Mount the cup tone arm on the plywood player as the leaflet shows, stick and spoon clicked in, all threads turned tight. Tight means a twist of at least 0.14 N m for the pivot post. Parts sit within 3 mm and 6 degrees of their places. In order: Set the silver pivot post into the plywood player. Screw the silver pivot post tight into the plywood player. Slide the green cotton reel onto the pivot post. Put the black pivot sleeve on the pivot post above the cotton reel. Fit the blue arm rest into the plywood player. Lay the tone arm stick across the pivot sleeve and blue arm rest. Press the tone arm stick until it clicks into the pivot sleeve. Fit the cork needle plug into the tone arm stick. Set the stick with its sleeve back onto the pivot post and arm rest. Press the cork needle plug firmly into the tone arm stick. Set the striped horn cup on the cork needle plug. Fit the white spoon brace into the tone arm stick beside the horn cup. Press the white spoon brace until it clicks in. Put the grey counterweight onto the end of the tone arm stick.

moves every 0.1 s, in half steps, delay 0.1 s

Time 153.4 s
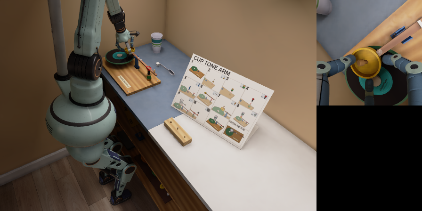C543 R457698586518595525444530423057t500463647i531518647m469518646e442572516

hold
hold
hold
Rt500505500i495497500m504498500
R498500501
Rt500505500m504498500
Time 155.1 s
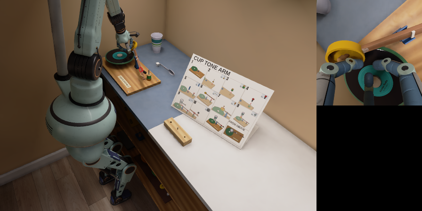C543 R456699586518595525444530423029t500476645i519510644m481510644e442573516

hold
Ri501501501m500501501
Rt500499500
hold
Ri499500500
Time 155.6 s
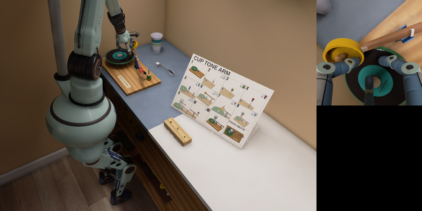C543 R456699586518595525444530423041t500472646i525514647m475514647e442573516

hold
hold
R499498498
R499494498
R500492500
R501494502
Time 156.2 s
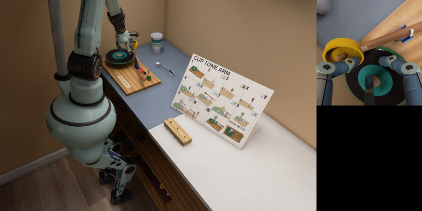C543 R456699586518595525444530423041t500472646i525514647m475514647e442572516

R500494500
R500492500
R500492500
R500492500
R500494500
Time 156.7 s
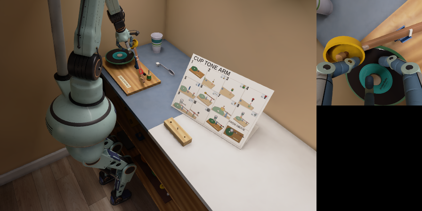C543 R456697586518595525444530423041t500472646i525514647m475514647e442571514

R500494500
R500494500
R500492500
R500492500
R500494500
